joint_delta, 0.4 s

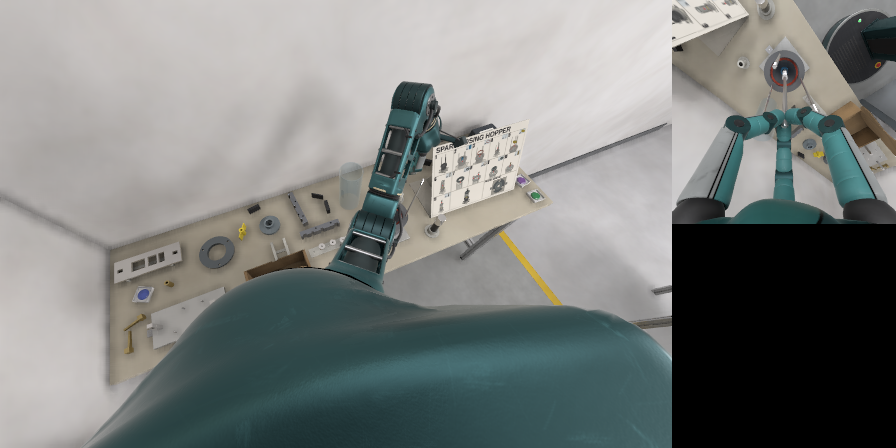R joints 40 43 90 -19 -96 -157, 468 -371 1152, 0 0 -100, -33 95 0, 2, tips 0 -8 152, 9 5 152, -8 5 152. Torso joints 825. Base. Head -20 62. Camera 91 -23 1700, 44 -16 -88, -34 -94 0

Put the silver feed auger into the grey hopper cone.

R500490495501514505504t500516491i481489487m520489486 B500500500
